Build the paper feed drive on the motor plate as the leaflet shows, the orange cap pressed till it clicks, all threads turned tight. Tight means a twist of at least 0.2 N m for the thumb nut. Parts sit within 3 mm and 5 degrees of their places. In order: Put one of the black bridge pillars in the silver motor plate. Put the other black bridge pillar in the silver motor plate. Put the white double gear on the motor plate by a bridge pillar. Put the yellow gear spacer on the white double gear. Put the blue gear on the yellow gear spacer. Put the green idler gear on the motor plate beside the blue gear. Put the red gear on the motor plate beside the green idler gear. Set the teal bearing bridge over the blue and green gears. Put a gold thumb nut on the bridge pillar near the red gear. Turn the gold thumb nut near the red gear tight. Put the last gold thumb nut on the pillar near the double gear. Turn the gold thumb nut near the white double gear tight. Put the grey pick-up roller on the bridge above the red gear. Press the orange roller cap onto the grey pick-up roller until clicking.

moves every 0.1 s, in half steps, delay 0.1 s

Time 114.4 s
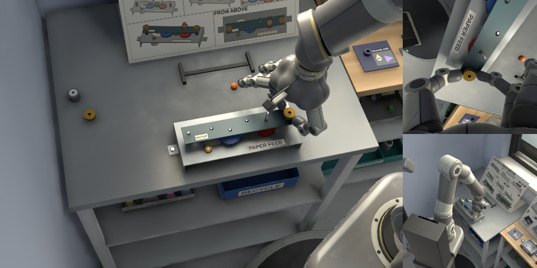C561 R555737390497600504431496573028t500473658i530618662m500524660r470619662e573584338

R501500502500460500500t500504499i500499501m500494498r500499501
Rt500506498i500492506m500492497r500495504
Ri500493506r500493506
Ri500492506r500492506
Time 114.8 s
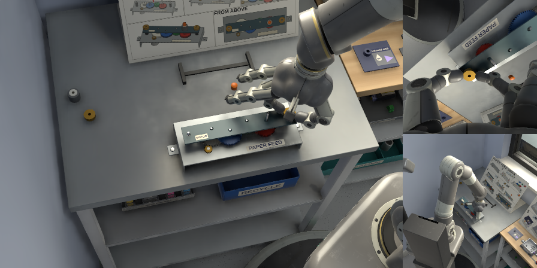C561 R555737390496600502410496544022t500475657i530621660m500520659r470621660e575584339

R500500500498516501500t500507497i500492506m500491496r500492506
R500500500498550501500t500509496i500492505m500487494r500492505
R500500500500580500500i500492505r500492505
R500500500500594500500t500510496i500492505m500486494r500492505
